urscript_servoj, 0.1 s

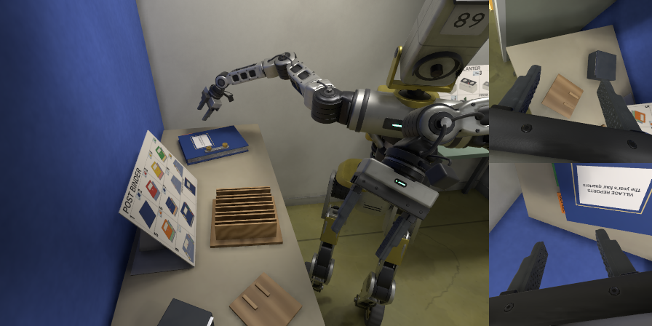R joints 78 143 -108 65 112 -36 -49, -140 -813 980, 8 -58 -81, 58 69 -43, 60. L joints 131 5 -114 85 98 -51 -94, 532 -84 1180, 60 -28 -75, -4 -95 32, 70. Torso joints 438. Base. Camera 863 -138 1540, -74 -34 -59, -40 92 -2
servoj([1.3562, 2.4900, -1.8912, 1.1289, 1.9507, -0.6284, -0.8580]) # right
rq_move(116) # right
servoj([2.2787, 0.0875, -1.9835, 1.4860, 1.7118, -0.8907, -1.6347]) # left
rq_move(93) # left
set_torso([0.438])
set_base([0.000, 0.000, 0.0000])

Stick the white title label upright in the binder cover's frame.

servoj([1.3370, 2.5092, -1.8677, 1.1508, 1.9540, -0.6420, -0.8548]) # right
set_base([0.000, 0.000, -0.0001])
